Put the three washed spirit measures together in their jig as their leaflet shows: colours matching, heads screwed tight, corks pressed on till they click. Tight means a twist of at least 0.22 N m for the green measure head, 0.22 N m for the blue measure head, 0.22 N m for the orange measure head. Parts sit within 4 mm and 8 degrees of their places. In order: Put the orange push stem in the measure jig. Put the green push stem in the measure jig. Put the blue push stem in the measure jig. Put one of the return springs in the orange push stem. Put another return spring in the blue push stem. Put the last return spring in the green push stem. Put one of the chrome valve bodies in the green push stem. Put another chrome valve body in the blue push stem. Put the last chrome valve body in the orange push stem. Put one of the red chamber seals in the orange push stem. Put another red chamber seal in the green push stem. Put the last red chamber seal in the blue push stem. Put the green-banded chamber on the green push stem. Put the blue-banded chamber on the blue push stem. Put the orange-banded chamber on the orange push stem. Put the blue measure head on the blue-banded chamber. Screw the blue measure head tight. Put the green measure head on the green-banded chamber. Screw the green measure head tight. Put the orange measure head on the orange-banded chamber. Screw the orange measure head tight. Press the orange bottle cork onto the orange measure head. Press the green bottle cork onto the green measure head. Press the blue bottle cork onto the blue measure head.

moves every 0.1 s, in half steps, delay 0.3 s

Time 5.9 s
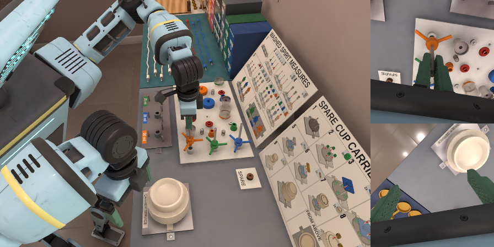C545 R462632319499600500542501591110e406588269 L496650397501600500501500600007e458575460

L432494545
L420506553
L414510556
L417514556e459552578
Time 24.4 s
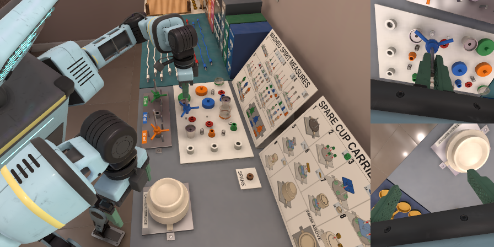C545 R462632319499600500542501591110e406588268 L491645429501600500492500600007e450608489

L411516554
L430516541
L453514526e453520518
L477508512
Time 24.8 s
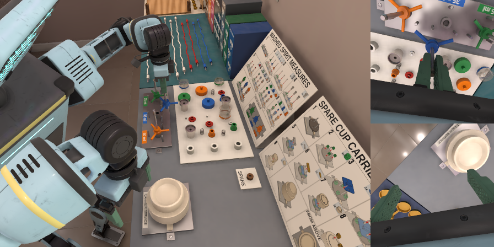C545 R462632319499600500542501591110e406588268 L471648441501600500492500600007e433617501

L493502505
hold
hold
L500530500500496500500
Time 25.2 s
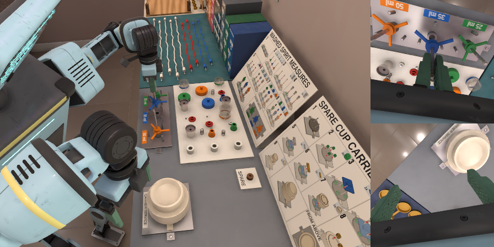C545 R462632319499600500542500591110e406588269 L462651446500600500492500600007e422623506

L498558499
L498548499500498500500
L498526499
L500520500
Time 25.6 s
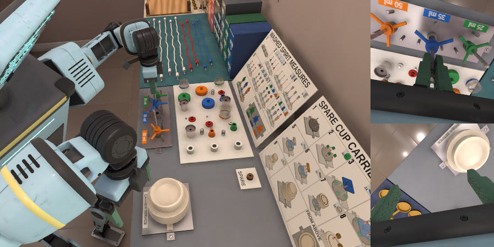C545 R462632319499600500542501591110e406588269 L462655446500600500490500600007e421623506

L500522500
L500518500
L500512500
L500506500
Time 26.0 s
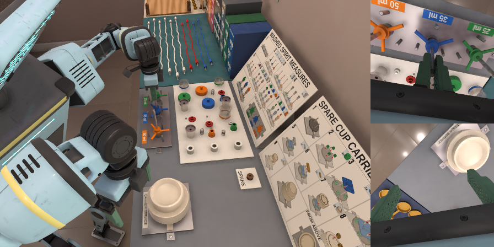C545 R462632319499600500542501591110e406588269 L462663446500600500490500599007e418625507

L500502500
hold
hold
L500500500500500500523
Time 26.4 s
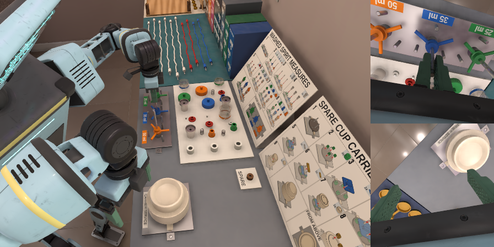C545 R462632319499600500542501591110e406588269 L462664446500600500490500599007e418625507

hold
hold
hold
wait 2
L500490500
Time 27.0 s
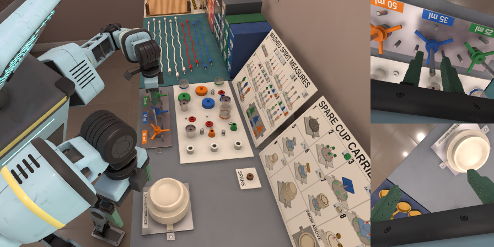C545 R462632319499600500542501591110e406588269 L462664446500600500490500599030e418625507

L500470500
L504452498
L511442493
L526450485
L540472476
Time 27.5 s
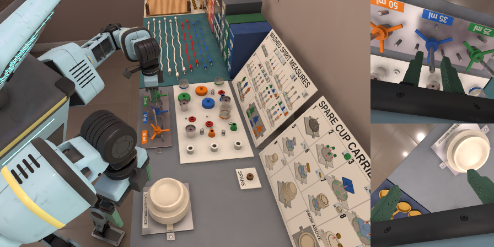C545 R462632319499600500542501591110e406588269 L462660446500600500490500600030e420624506

L558502468
L570532459
L577548455
L581554453
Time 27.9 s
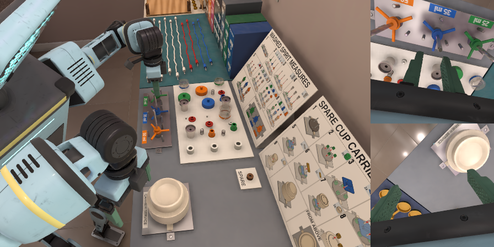C545 R462632319499600500542501591110e406588269 L467651442500600500490500599030e427621504

L584554453498502499500
L582554454
L581554453500502497500
Re500498500 L581554453e561498442
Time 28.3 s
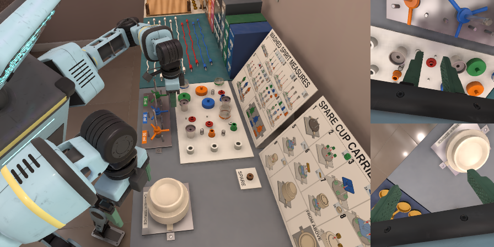C545 R462632319499600500542501591110e406588269 L486662432499600500490500600030e445614493

L566548461e551502448
L543542476e532498464
L523528488e517496480
L508512496
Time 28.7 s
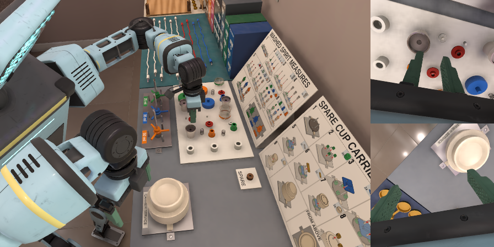C545 R462632319499600500542501591110e406588269 L502671422500600500491500600030e455613484

hold
hold
hold
L503514500
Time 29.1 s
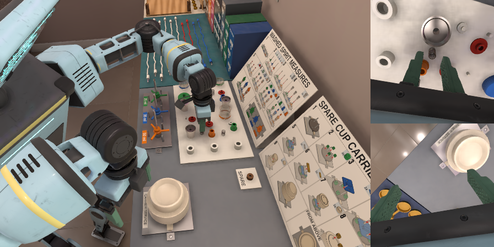C545 R462632319499600500542501591110e406588269 L508678419500600500491500600030e460612479

L503526500
L502526501
L502516501
L500510500
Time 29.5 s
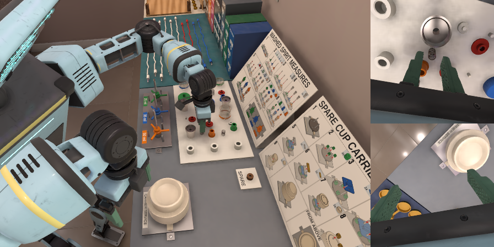C545 R462632319499600500542501591110e406588269 L508680419500600500491500600030e460612478

L500506500
hold
hold
L500500500500500500479
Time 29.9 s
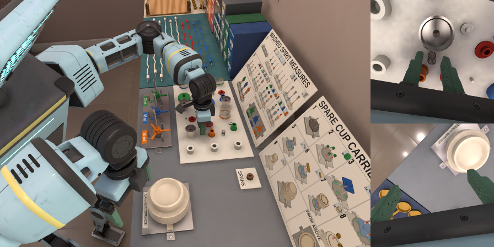C545 R462632319499600500542501591110e406588269 L508683419500600500491500600030e461613478

hold
hold
hold
L500498500
L500484500500500500495
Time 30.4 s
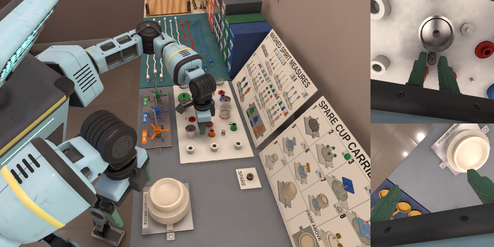C545 R462632319499600500542501591110e406588269 L509683419500600500491500600014e461613478

L498466499
L496446499
L490434499
L470434498
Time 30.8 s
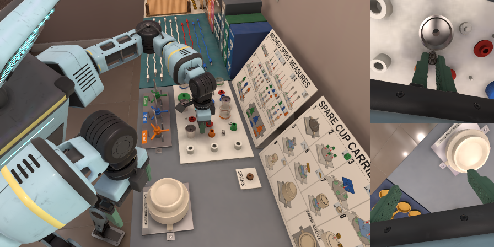C545 R463632319499600500542501591110e406588269 L508680419501600500491500600014e460612478

L449442499
L433442499
L425440500500500503500
L420438499
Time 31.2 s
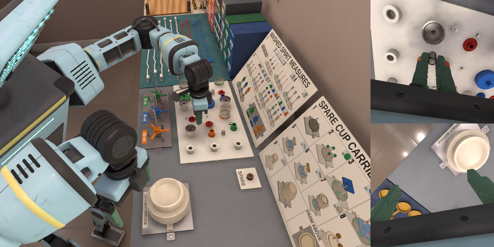C545 R463632319499600500542501591110e406588269 L504667419501600500491500600014e458609480

L420438499
L423440499
L424444497
L429460498
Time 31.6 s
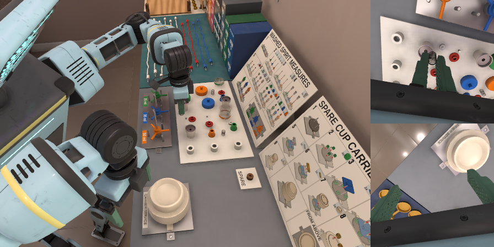C545 R462632319499600500542501591110e406588269 L487654419501600500491500600014e452607486

L438478500
L450496500
L460506498
L478506498
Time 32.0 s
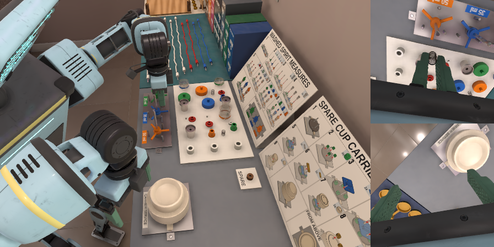C545 R462632319499600500542501591110e406588269 L471644418500600500491500600014e448605490

L493502499
hold
hold
L501508498
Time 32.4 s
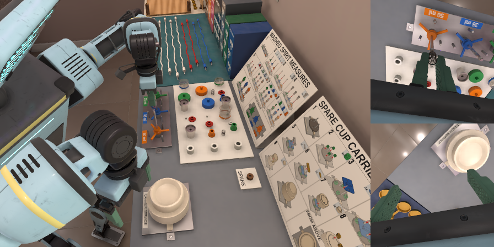C545 R462632319499600500542501591110e406588269 L464644418500600500491500600014e446606491

L501514498
L500516500
L500518500
L500526500
L499538502
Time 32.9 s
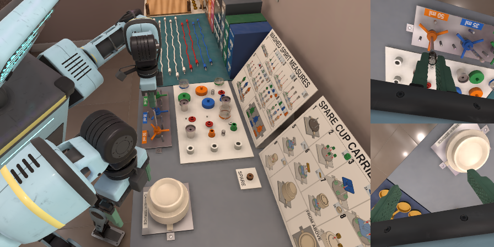C545 R462632319499600500542501591110e406588269 L465646418500600500491500600014e446606491

L500552500
L500564500
L500570500
L500566500e502524504
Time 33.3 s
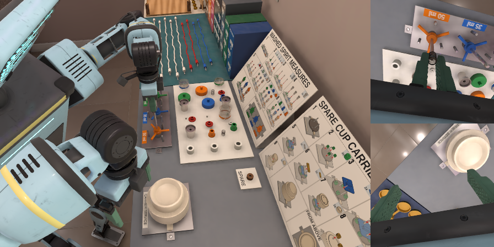C545 R462632319499600500542501591110e406588269 L464652418500600500491500600014e446608492

L498550499
L499534502
L500520500
L500512500
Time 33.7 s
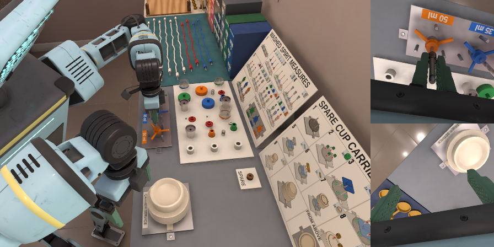C545 R462632319499600500542501591110e406588269 L465666418499600500491500600014e446612493

hold
L500502500
hold
hold
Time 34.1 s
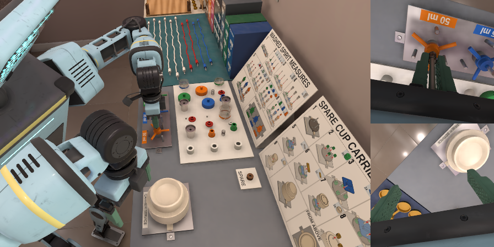C545 R462632319499600500542501591110e406588269 L465672418500600500491500600014e446614493

L500500500500502500510
hold
hold
hold
L500496500
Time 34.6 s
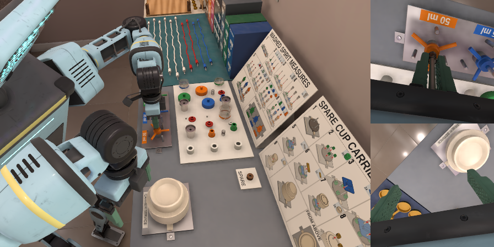C545 R462632319499600500542501591110e406588269 L465672418500600500492500600019e445614493

L500480500
L500458500
L500430500
L503412500
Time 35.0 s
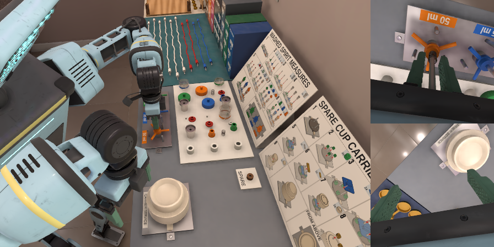C545 R462632319499600500542501591110e406588269 L464670418500600500492500600024e445614493

L511418499
L521436499
L540462499
L557490498500498500503
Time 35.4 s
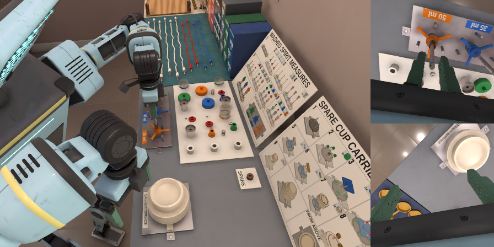C545 R462632319499600500542501591110e406588269 L465653418500600500492500600024e446609492

L574520499
L585540498e526506478
L591548497
L593550497
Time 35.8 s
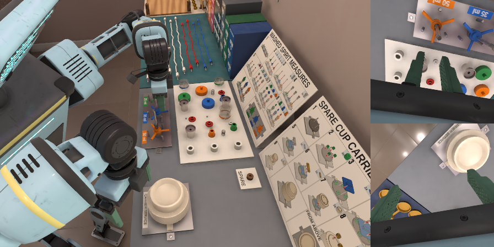C545 R462632319499600500542501591110e406588269 L475649418500600499492501600027e448607490

L595550498
L595552498
L596552497
L596552497e540514452
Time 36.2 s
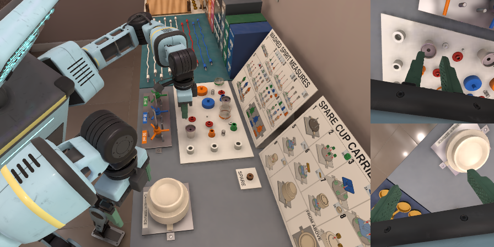C545 R462632319499600500542501591110e406588269 L495659417499600500491500600027e454607484

L595552498
L589548499
L572538498
L548526498
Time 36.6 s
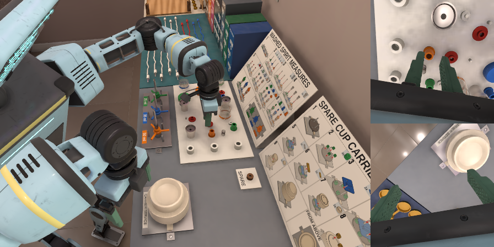C545 R462632319499600500542501591110e406588269 L515670417499600500491500600027e462608475

L524514499
hold
hold
L500500500
